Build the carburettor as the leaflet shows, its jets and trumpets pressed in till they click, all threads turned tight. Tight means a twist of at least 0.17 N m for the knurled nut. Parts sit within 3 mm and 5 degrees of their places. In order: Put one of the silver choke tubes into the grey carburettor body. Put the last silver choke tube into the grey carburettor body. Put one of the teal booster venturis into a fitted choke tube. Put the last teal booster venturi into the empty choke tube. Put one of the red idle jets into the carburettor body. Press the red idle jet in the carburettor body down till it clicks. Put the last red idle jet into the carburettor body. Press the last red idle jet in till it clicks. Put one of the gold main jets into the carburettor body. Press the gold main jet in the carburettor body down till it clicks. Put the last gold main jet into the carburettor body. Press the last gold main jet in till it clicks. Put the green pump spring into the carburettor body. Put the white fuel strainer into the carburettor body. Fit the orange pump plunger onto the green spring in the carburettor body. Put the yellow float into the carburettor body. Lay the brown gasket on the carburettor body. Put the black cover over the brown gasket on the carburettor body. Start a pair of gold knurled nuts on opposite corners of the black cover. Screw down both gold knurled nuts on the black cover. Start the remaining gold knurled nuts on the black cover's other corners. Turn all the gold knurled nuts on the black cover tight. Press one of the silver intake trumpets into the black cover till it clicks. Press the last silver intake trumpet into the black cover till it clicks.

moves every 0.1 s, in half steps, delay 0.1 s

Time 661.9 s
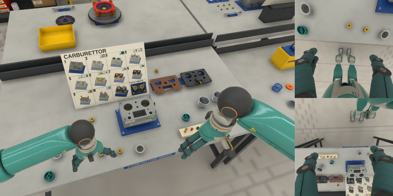C553 R554646317500600501405500469126t500425646i512574647m488574647e611605273 L462690318501600500595499532126t500575645i512426647m488426647e397642281

hold
B501498500
B504494499
B509487498
B514481498
B517476497
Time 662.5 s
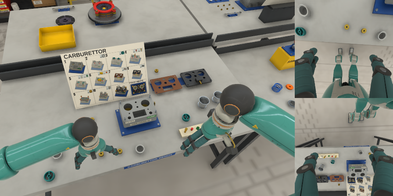C553 R557645320500600501405500469126t500425646i512574647m488574647e614605275 L465690322501600501595499531126t500575645i512426647m488426647e399642284

B519472497
B522468496
B523466496
B523466496
B523467496
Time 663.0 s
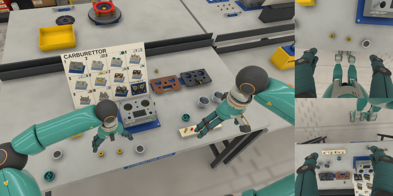C553 R572646339500600501404500470126t500425646i512574647m488574647e629605292 L481690341501600500595499530126t500575645i512426647m488426647e415642305

B522468496
B520471497
B517476497
B514480498
B510486498
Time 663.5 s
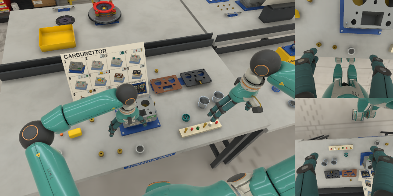C553 R585646353500600500404500472126t500425646i512574647m488574647e641605306 L493690356501600500596499529126t500575645i512426647m488426647e427642321

B505492499
hold
hold
hold
hold
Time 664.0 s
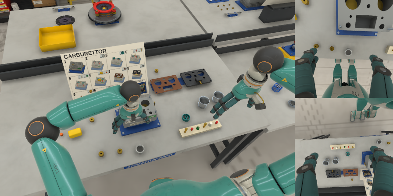C553 R586646354500600501404500472126t500425646i512574647m488574647e642605307 L495690358501600500596499529126t500575645i512426647m488426647e428642323

hold
hold
hold
Rt500502500i500498500m500498500 L474494493t500497500i500503500m500503500
Rt500511500i500489500m500489500 L445492486t500489500i500511500m500511500
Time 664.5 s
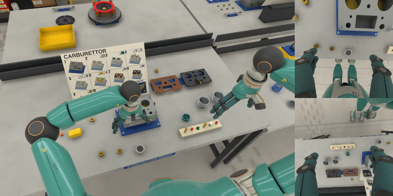C553 R586646354500600501404500472126t500425646i512574647m488574647e642605307 L494690358501600500596499528126t500575645i512426647m488426647e428642323

Rt500512500i500488500m500488500 L418496479t500488500i500512500m500512500
Rt500510499i500489499m500489499 L401502475t500490500i500511500m500511500
Rt500507499i500496499m500496499 L394508472t500492500i500511500m500511500
Rt500506500i500496500m500496500 L392514473498500501500t500494500i500504500m500504500
Rt500499501i500496500m500496500 L392518473t500494500i500504500m500504500
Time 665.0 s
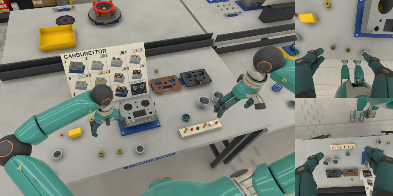C553 R586646354500600501404500472102t500440645i512559646m488559646e643605307 L469690352501600501596499529099t500559646i512443647m488443647e412644308

Rt500512502i500484501m500484501 L392522473499498503500t500500501i500503500m500503500e451500416
Rt500502500i500498500m500498500 L394526474t500488501i500515500m500515500e456498414
Rt500506500i500496500m500496500 L399530474t500498500i500502500m500502500e465504419
Rt500496498i500506499m500506499 L415536476t500494499i500504500m500504500e475506433
Rt500497499 L433536484t500504499i500494500m500494500e484502450
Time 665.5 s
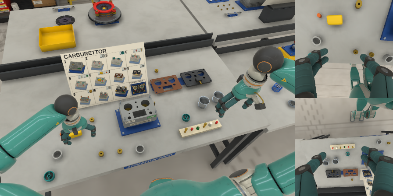C553 R586646354500600501404500472088t500446646i512551647m488551647e642606307 L440697345500600500596500530083t500551647i512451647m488451647e398645285

Ri500504500m500504500 L458534491t500503499
L479528496
L493516499
hold
hold
